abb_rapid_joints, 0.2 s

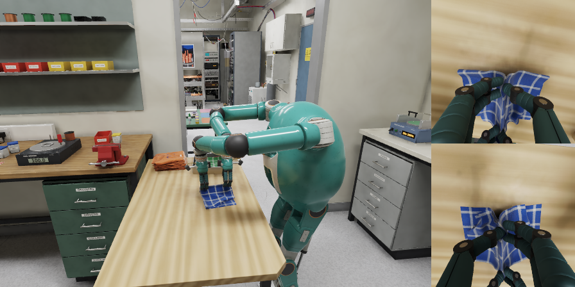R joints 89 38 -86 115 78 -76 3, 347 -21 67, 4 3 -100, -6 100 3, 0, tips 0 -6 142, 12 7 144, -12 6 144. L joints 93 25 -85 77 -89 79 -16, 463 -19 65, -4 2 -100, 5 -100 -2, 0, tips 0 7 143, 12 -7 144, -12 -9 144. Torso joints 481. Base. Camera 556 1085 668, -13 -94 -32, -99 15 -2
T_ROB_R: MoveAbsJ [89.0,37.7,-85.6,114.9,78.5,-76.3,3.5], vmax, fine, tool0;
T_ROB_R: g_MoveTo 0.0;
T_ROB_R: Set_thumb [0.0,-5.9,141.9];
T_ROB_R: Set_index [11.5,7.1,144.1];
T_ROB_R: Set_middle [-11.5,6.1,143.6];
T_ROB_L: MoveAbsJ [92.7,24.5,-85.0,77.3,-88.9,78.6,-15.6], vmax, fine, tool0;
T_ROB_L: g_MoveTo 0.0;
T_ROB_L: Set_thumb [0.0,7.4,142.7];
T_ROB_L: Set_index [11.5,-7.2,144.3];
T_ROB_L: Set_middle [-11.5,-8.7,144.4];
Set_torso [481.4];
Set_base [0.0,0.0,0.0];

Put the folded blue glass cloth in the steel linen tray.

T_ROB_R: MoveAbsJ [90.4,38.3,-84.1,115.9,80.6,-77.5,3.7], vmax, fine, tool0;
T_ROB_R: g_MoveTo 0.3;
T_ROB_R: Set_thumb [0.0,15.9,128.5];
T_ROB_R: Set_index [11.5,-12.1,134.8];
T_ROB_R: Set_middle [-11.5,-10.7,135.2];
T_ROB_L: MoveAbsJ [93.9,25.5,-84.1,78.5,-87.8,79.9,-15.3], vmax, fine, tool0;
T_ROB_L: Set_thumb [0.0,-16.4,127.5];
T_ROB_L: Set_index [11.5,11.0,135.2];
T_ROB_L: Set_middle [-11.5,11.2,134.5];
Set_base [0.1,0.0,0.0];
